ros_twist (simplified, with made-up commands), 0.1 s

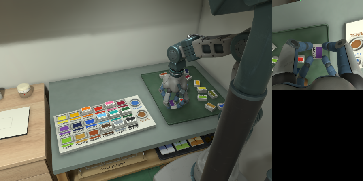R 429 -47 71, 0 -1 -100, 87 50 0, 43, tips 0 -31 156, 30 0 157, 0 30 157, -31 0 157. Base. Camera -250 427 774, 72 -31 -62, -39 -92 0

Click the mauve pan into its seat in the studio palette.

twist: {linear: {x: 0.049, y: 0.271, z: 0.001}, angular: {x: 0.03, y: -0.01, z: -0.71}}
gripper: {position: 0.028}
thumb: {thumb_x: 0.000, thumb_y: 0.000, thumb_z: 0.000}
index: {index_x: 0.000, index_y: 0.000, index_z: 0.000}
middle: {middle_x: 0.000, middle_y: 0.000, middle_z: 0.000}
ring: {ring_x: 0.000, ring_y: 0.000, ring_z: 0.000}
cmd_vel: {linear: {x: 0.000, y: 0.000}, angular: {z: 0.00}}
